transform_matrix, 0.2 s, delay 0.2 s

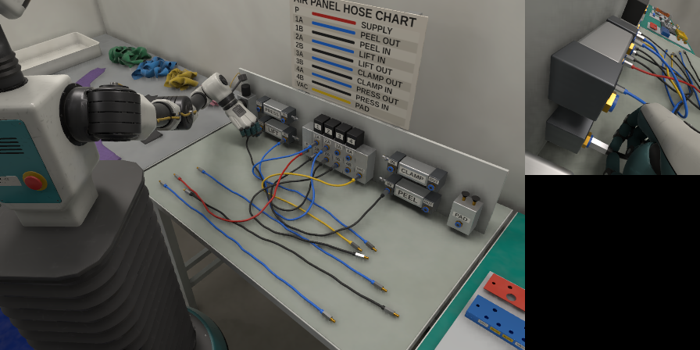R 568 -371 26, 16 -16 -97, -69 -73 1, 0, tips 17 39 106, 19 55 108, 6 45 64, -10 42 56, -22 42 51. Base. Camera -676 -570 854, 77 11 -63, 8 -99 -7
matrix: 0.710 -0.686 0.161 0.568 -0.667 -0.728 -0.159 -0.371 0.226 0.005 -0.974 0.026; gripper: 0.000; thumb: 0.017 0.039 0.106; index: 0.019 0.055 0.108; middle: 0.006 0.045 0.064; ring: -0.010 0.042 0.056; little: -0.022 0.042 0.051
base: 0.000 0.000 0.000

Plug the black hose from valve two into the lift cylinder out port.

matrix: 0.704 -0.692 0.159 0.566 -0.674 -0.722 -0.158 -0.371 0.224 0.004 -0.975 0.033; gripper: 0.010; thumb: 0.018 0.028 0.106; index: 0.017 0.065 0.107; middle: 0.006 0.043 0.074; ring: -0.010 0.040 0.065; little: -0.021 0.039 0.059
